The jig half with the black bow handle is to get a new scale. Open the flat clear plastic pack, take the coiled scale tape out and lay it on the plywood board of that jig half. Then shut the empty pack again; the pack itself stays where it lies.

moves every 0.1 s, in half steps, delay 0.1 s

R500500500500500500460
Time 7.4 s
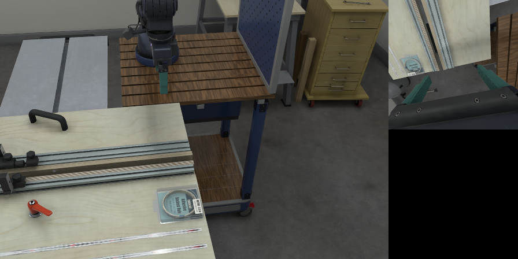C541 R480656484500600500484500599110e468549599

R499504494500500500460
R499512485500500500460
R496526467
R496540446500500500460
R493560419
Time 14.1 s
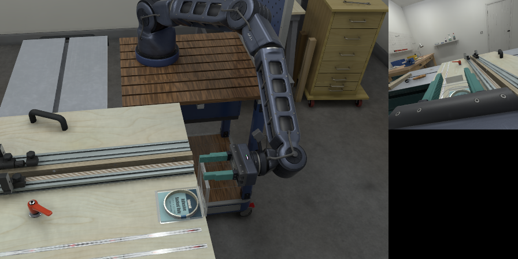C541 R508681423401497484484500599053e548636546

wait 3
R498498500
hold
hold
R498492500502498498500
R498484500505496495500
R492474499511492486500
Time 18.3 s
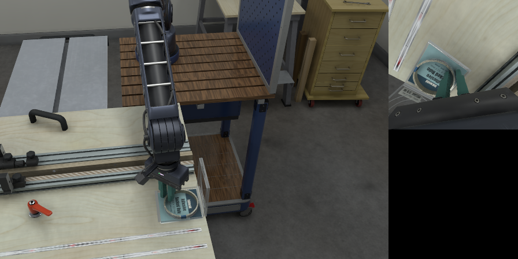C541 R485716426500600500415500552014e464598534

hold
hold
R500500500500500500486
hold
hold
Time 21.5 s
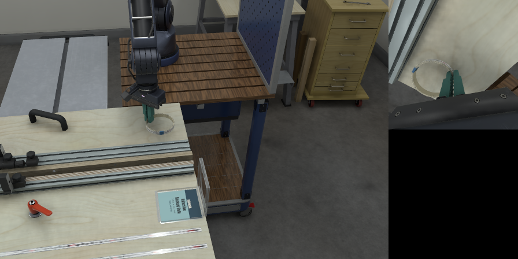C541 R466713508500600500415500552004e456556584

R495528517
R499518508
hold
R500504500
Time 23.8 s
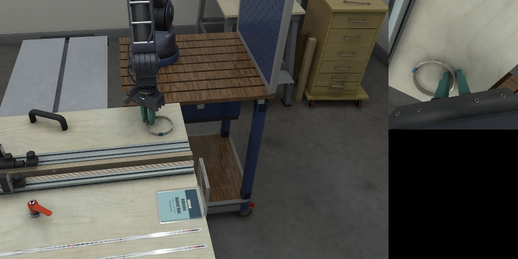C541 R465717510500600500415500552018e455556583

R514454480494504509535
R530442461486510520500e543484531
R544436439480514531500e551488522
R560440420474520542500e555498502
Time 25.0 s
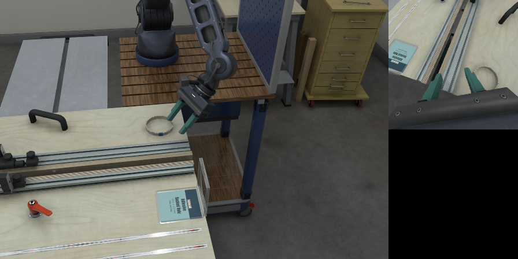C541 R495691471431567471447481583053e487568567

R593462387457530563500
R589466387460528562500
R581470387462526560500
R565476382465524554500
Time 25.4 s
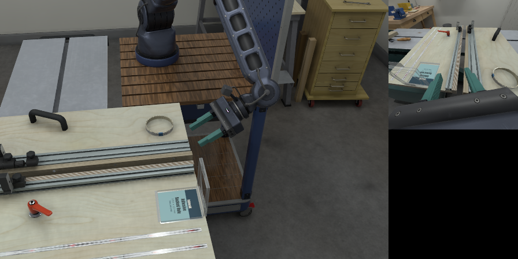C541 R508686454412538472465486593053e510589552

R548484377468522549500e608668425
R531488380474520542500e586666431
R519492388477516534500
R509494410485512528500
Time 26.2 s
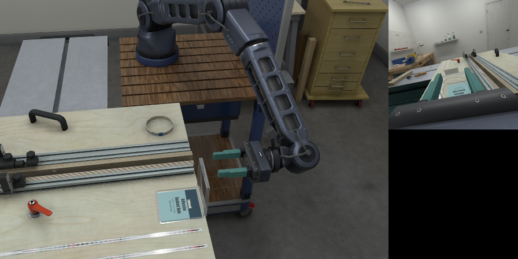C541 R517682425401498485485500599053e528628536

hold
hold
hold
R488498498
R476496496500500498500
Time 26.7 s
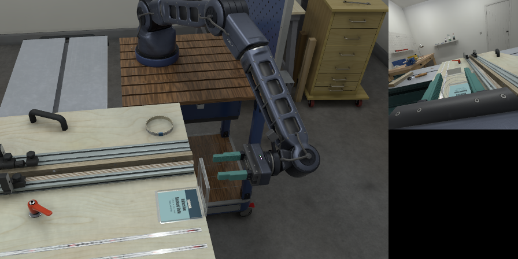C541 R517682424401497485485500599053e528629535

R460494494
R454494493501500496500
R458498494
R464498495
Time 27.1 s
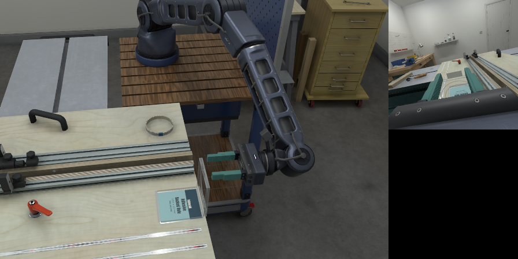C541 R511681423401498485485500599053e525626535

R474500497
R482500499
R490500498
hold
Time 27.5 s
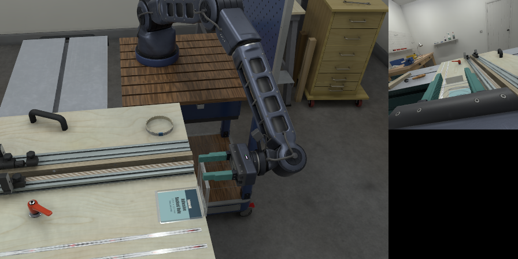C541 R507681422401499485485500599053e523625535

hold
R500500500500500500484
hold
hold
hold
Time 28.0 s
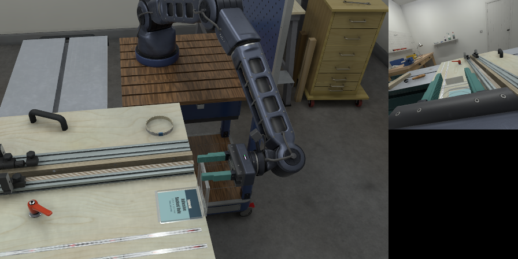C541 R507681422401499485485500599049e523625534

hold
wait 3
R492498499501500492500
R480496498503500484500
R462498495504500468500
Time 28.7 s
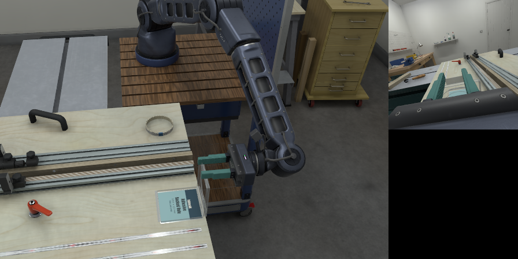C541 R506681422401500485485500599039e522623535

R449504492506500456500
R437512490509500445500
R431522489510500437500
R429528490511500433500
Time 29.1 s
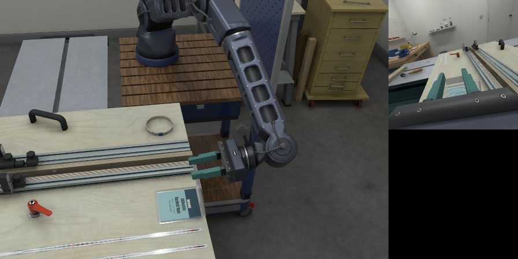C541 R498682421404524485485500599039e510613535

R430536491511500431500
R434542492511500431500
R439550490509500430500
R443556491509502430500e371468492
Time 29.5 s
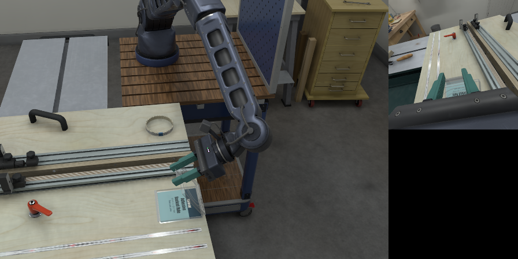C541 R487688419420559488485499599039e492603534

R449560492509500430500e368480489
R454566493511500431500
R462568495511500433500
R471568494510500437500
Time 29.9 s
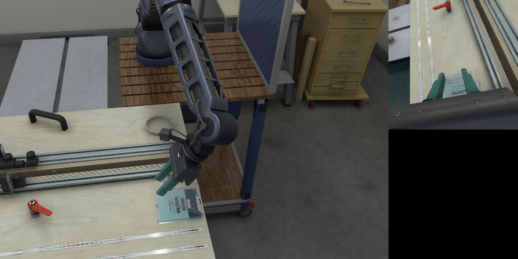C541 R479698418448585492485500599039e471601533

R478564496509500443500
R484556497507500451500
R490548498506500458500
R494538499504500468500
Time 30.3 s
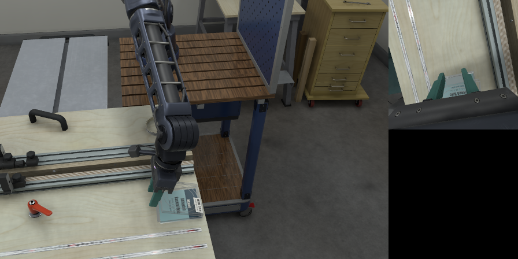C541 R475708417476597497485500599039e456604531

R496532499503500474500
R498524502504500480500
R498520502503500484500
R500516500503500486500
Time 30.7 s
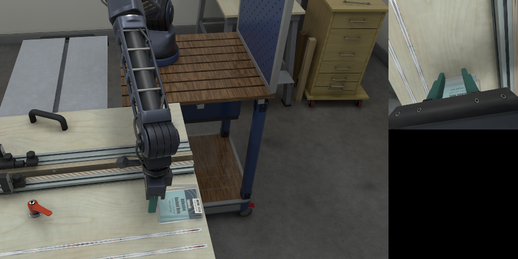C541 R474713417490600499485500599039e449607530

R500514500502500488500
R498510500502500490500
R502508500501500492500
R500506500
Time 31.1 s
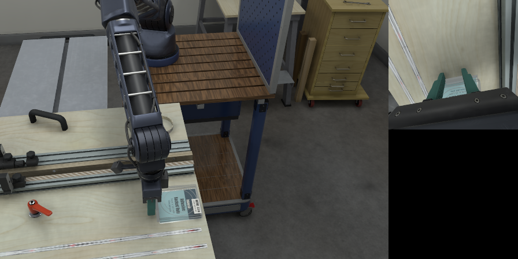C541 R474716417497600500485500599039e445609529

R500506500501500496500
R500504500501500496500
R500504500
hold
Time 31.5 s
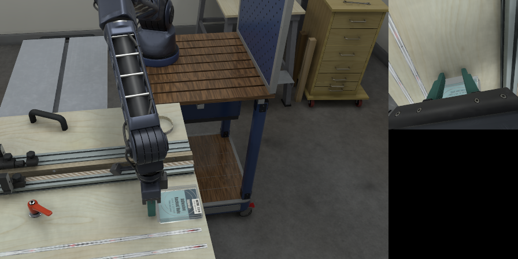C541 R474717417499600500485500599039e444610529

R500502500500500498500
hold
hold
hold
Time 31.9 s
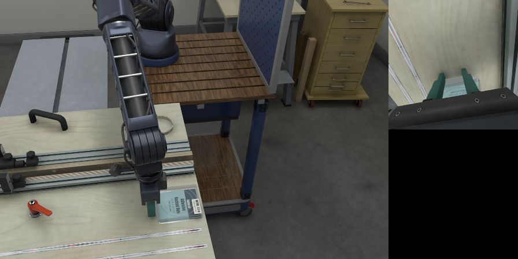C541 R474717417500600500485500599039e444610529

hold
R500498500500500500517
hold
hold
hold
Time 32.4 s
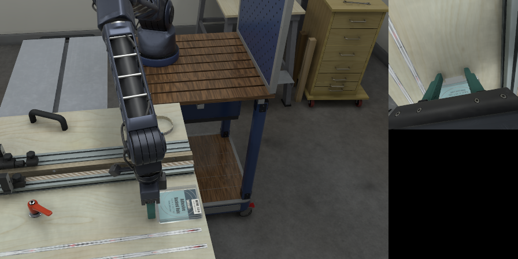C541 R474717417500600500485500599056e444610529

R500494500
R500482500
R500456500
R500426500e497470518
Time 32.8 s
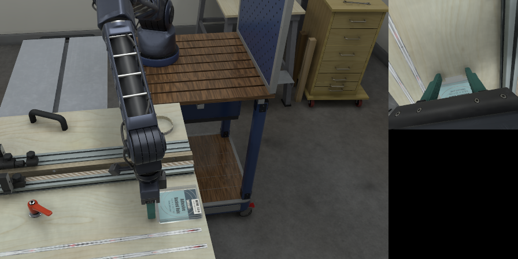C541 R474715417500600500485500599056e444609529

R500402500e497462524
R500390502e499460526
R500400500e502464523
R500420500
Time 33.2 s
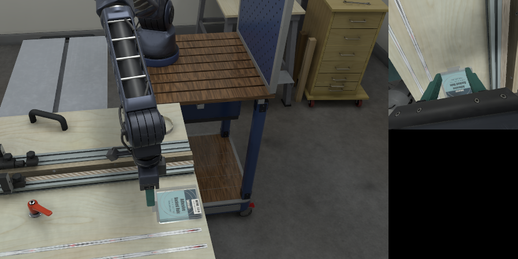C541 R474697417500600500485500599056e444603533

R500450500
hold
hold
hold
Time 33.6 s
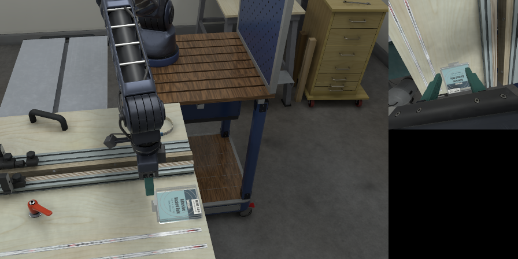C541 R474692417500600500485500599056e444601534

R500498500
hold
hold
hold
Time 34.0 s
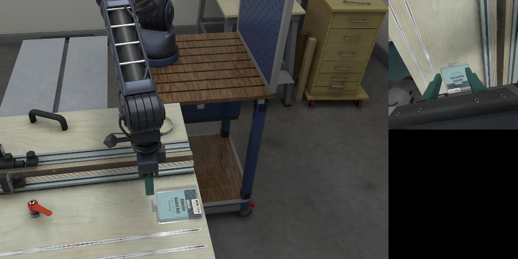C541 R474692417500600500485500599056e444601534

hold
hold
hold
hold
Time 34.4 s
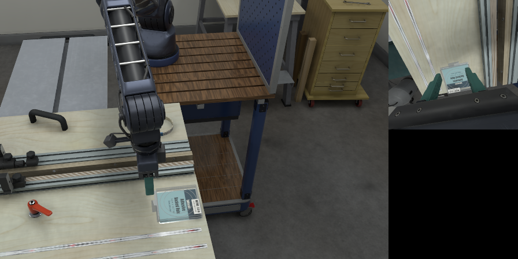C541 R474692417500600500485500599056e444601534

done
